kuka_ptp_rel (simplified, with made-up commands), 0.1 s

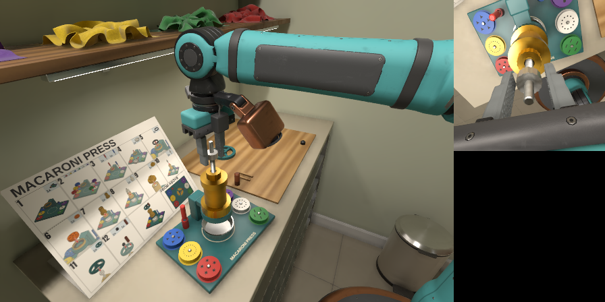R joints -2 -6 93 0 93 -160, 586 20 267, 0 0 -100, -31 -95 0, 38. Camera 337 404 559, 41 -75 -52, -89 -46 -4

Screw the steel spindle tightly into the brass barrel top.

; hold
